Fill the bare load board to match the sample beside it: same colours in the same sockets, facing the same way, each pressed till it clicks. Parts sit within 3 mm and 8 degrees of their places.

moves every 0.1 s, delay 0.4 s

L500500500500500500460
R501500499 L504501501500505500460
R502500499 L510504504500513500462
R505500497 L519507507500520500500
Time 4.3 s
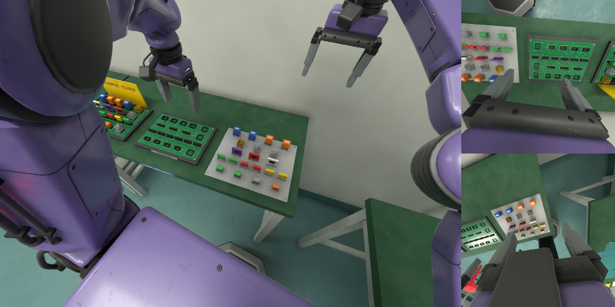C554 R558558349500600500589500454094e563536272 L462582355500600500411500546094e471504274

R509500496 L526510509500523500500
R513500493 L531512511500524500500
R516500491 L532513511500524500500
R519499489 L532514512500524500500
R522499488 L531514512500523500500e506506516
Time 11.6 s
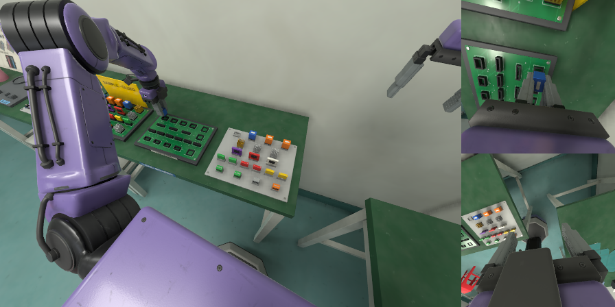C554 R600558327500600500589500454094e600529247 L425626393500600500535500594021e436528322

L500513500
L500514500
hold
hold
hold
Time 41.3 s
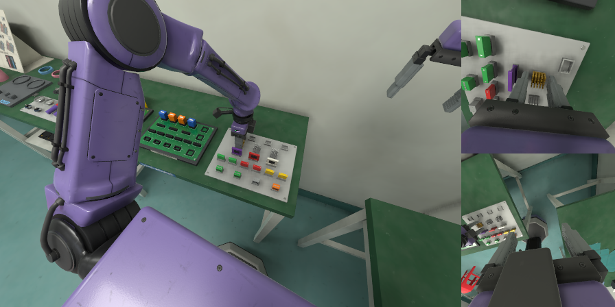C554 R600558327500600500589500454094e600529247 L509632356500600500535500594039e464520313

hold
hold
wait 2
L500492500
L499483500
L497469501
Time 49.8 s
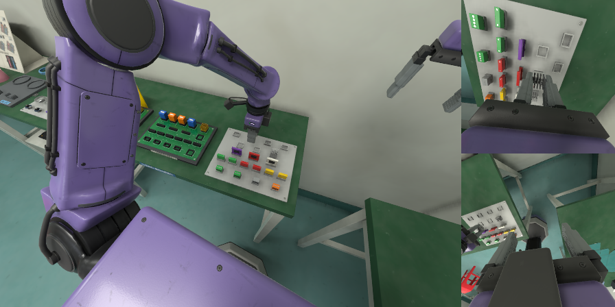C554 R600558327500600500589500454094e600530248 L514617353500600500535500594024e460514307

L436501516
L438505515
L445510514
L460518510
L477524506
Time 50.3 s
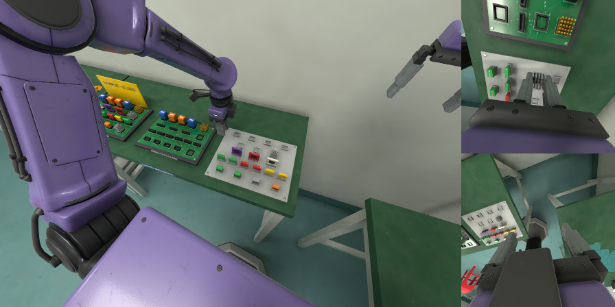C554 R600558327500600500589500454094e601530247 L483616361500600500535500594024e442513306

L491524502
L498519501
L500511500
hold
hold
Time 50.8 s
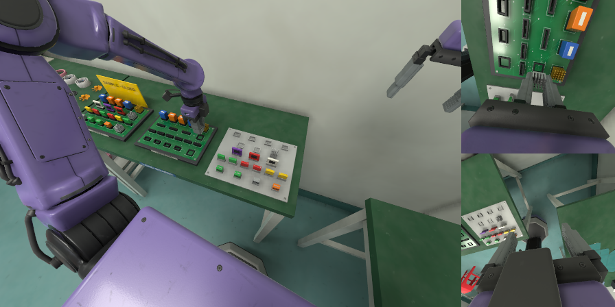C554 R600558327500600500589500454094e601529247 L467623365500600500535500594024e434516309

L500499500
hold
hold
hold
L500504500
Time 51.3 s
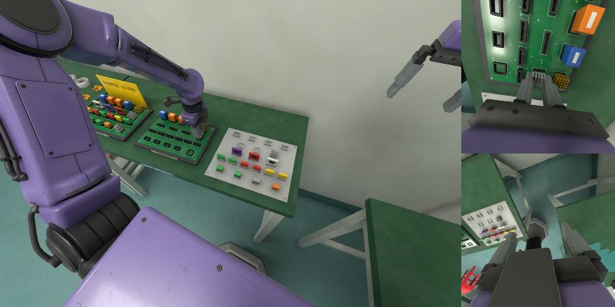C554 R600558327500600500589500454094e601529247 L467627365500600500535500594024e435517310

L501507500
L501509500
L500509500
L500510500
L500512500
hold
L500512500
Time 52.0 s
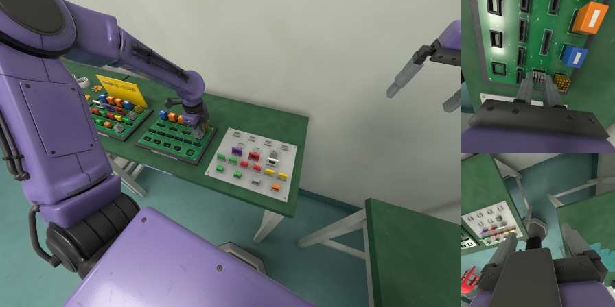C554 R600558327500600500589500454094e601529247 L467629365500600500535500594024e435518312

hold
hold
L500505500499500499500
L500501500499500499510
L500499500
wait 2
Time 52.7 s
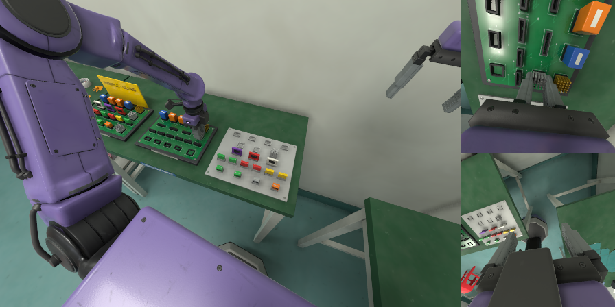C554 R600558327500600500589500454094e601530248 L467630366500600501535499594024e436518313

L501497499
L503487499
L508477498
L523473494
L540478488500500500505
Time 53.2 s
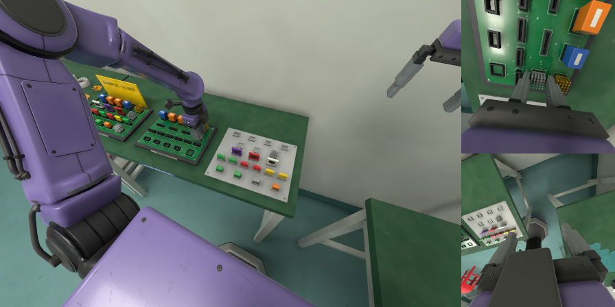C554 R600558327500600500589500454094e600529248 L467629365500600500535500594034e435518312

L555488484
L563495483
L567500482
L567500481
L567500481
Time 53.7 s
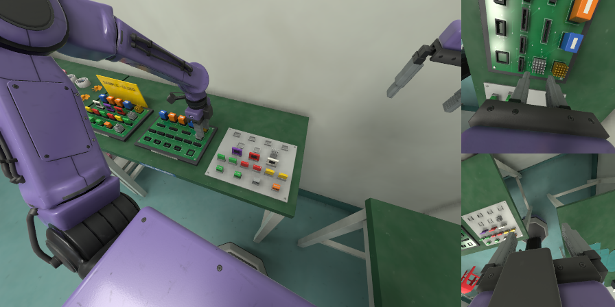C554 R600558327500600500589500454094e601529248 L476621362500600500535499594039e441514308

L567500481
L568500481
L568501481
L565501482
L561503484
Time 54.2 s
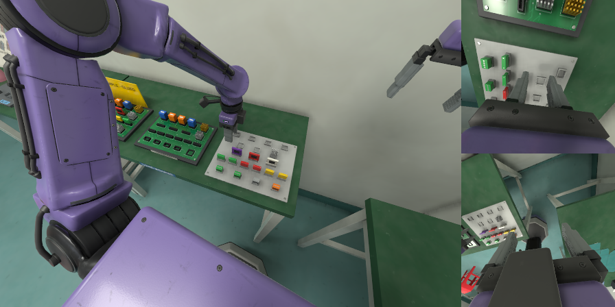C554 R600558327500600500589500454094e601529247 L505620354500600500535500594039e459515307

L550508487
L538513490
L521515494
L509514498
L502509500
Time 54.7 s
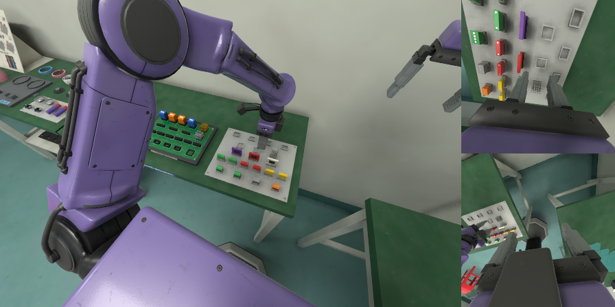C554 R600558327500600500589500454094e600529248 L533621347500600500535500594039e477521306

hold
hold
hold
L499508501
L499516501500499500500
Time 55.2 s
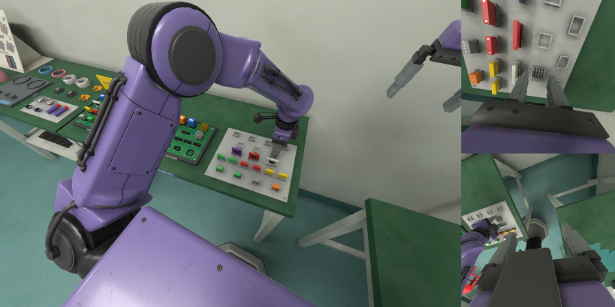C554 R600558327500600500589500454094e601529247 L541626344500600500535500594039e482525307

L499518501
L500513500
hold
hold
L500500500
L500500500500500500461
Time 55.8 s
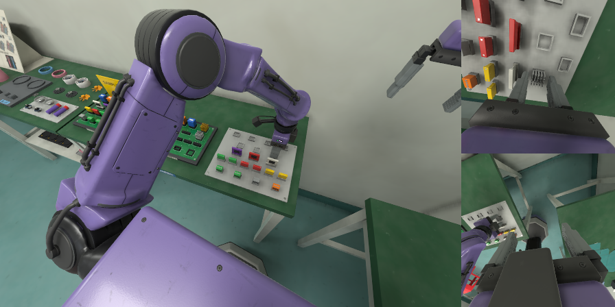C554 R600558327500600500589500454094e601529247 L541631345500600500534500594039e484527308

hold
hold
hold
hold
hold
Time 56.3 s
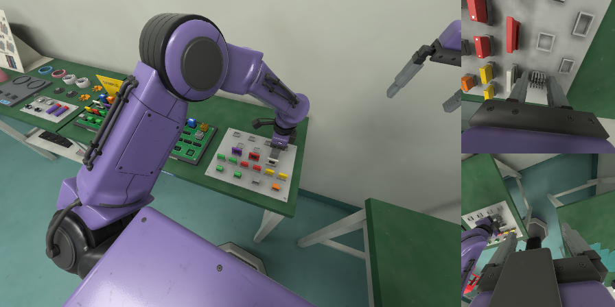C554 R600558327500600500589500454094e601529247 L541632345500600500534500594025e484527308

L500491500
L499482500
L495467500
L488461500
L471465501
L453477500
L440489501
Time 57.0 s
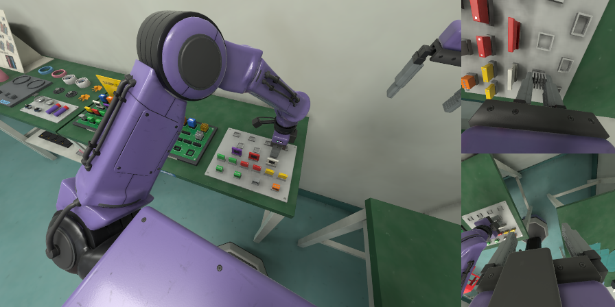C554 R600558327500600500589500454094e600529247 L541628345500600500534500594024e482525307

L435496501
L434499501
L434500500
L435500500
L435501500e461489488
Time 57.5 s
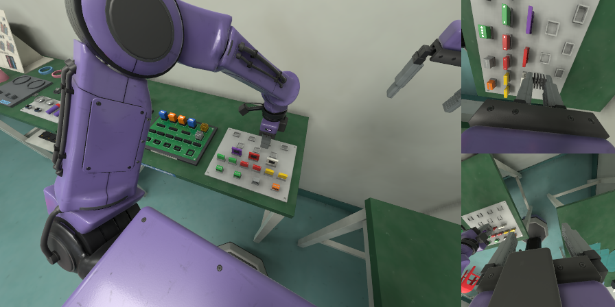C554 R600558327500600500589500454094e600530247 L524617345501600500534499594024e466514304

L435501501e461492487
L434500501
L435500501
L435501500e472494482
L440505500e505489477
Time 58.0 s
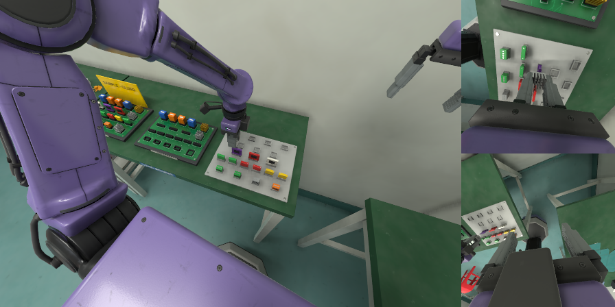C554 R600558327500600500589500454094e601530247 L496617345501600500534500594024e447508299

L446508501e524488479
L460514501e530494491
L476521501e519501506
L488524501
L495521501
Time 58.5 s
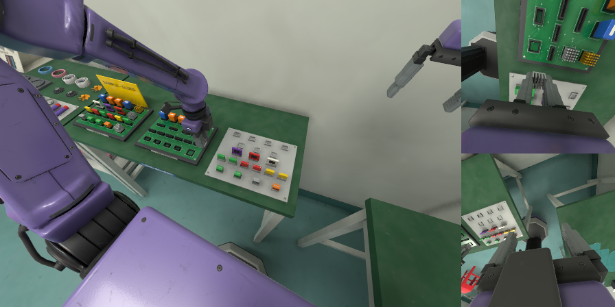C554 R600558327500600500589500454094e601530247 L467618345501600500534500594024e440505291

L498513500
L500506499
hold
hold
hold
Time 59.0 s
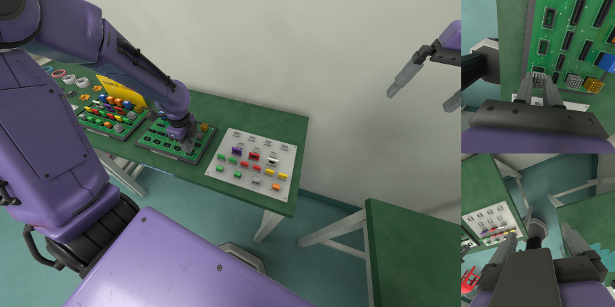C554 R600558327500600500589500454094e601529247 L460626345500600500534500594024e445506295

L500504500500501500500
L500507499
L500509499
L500508499
L500509499
